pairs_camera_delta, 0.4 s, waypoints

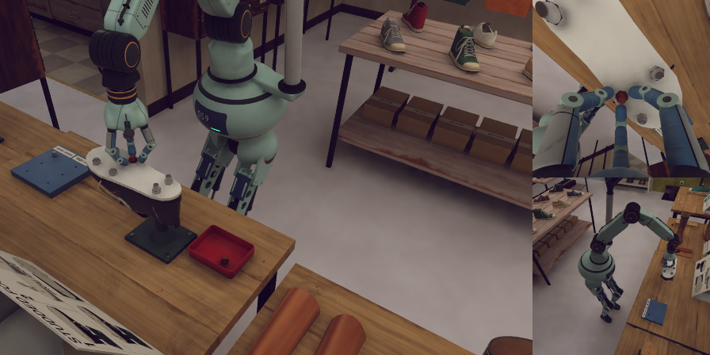R -311 -50 989, -6 79 62, -98 -17 12, 26, tips 0 -21 146, 18 11 147, -18 10 146. Base. Camera 1561, 6 -79 -61

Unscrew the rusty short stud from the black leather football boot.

position x=-1 y=+0 z=+0 rotation rx=-3.0 ry=+41.6 rz=+33.3 grip=-10 thumb thumb_x=+0 thumb_y=+4 thumb_z=+0 index index_x=-5 index_y=-3 index_z=+0 middle middle_x=+4 middle_y=-2 middle_z=+0 | base forward=+0 left=+0 turn_left=+0.0
